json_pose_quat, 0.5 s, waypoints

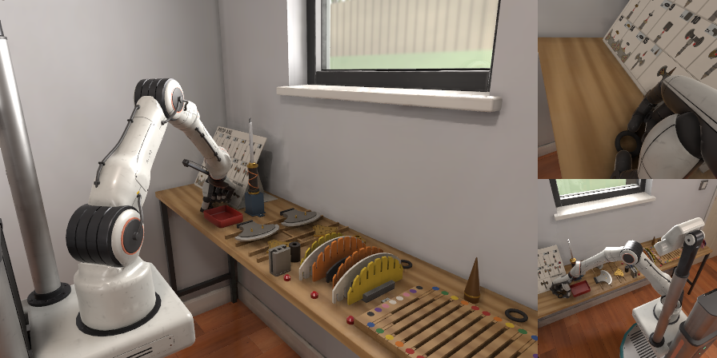R 523 577 0, -24 24 -94, 70 71 1, 18, tips 24 38 154, 24 94 156, 9 62 96, -14 58 86, -30 58 78. Base. Camera -50 -785 555, 51 81 -29, 84 -55 -4
{"arm": {"position": [0.523, 0.577, 0.000], "rotation": [0.159, -0.373, -0.911, -0.068], "gripper": 0.018, "thumb": [0.024, 0.038, 0.154], "index": [0.024, 0.094, 0.156], "middle": [0.009, 0.062, 0.096], "ring": [-0.014, 0.058, 0.086], "little": [-0.030, 0.058, 0.078]}, "base": [0.000, 0.000, 0.000]}

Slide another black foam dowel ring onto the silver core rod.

{"arm": {"position": [0.522, 0.577, 0.027], "rotation": [0.159, -0.374, -0.911, -0.069], "gripper": 0.015, "thumb": [0.024, 0.041, 0.154], "index": [0.024, 0.092, 0.156], "middle": [0.009, 0.062, 0.095], "ring": [-0.014, 0.059, 0.084], "little": [-0.030, 0.058, 0.075]}}
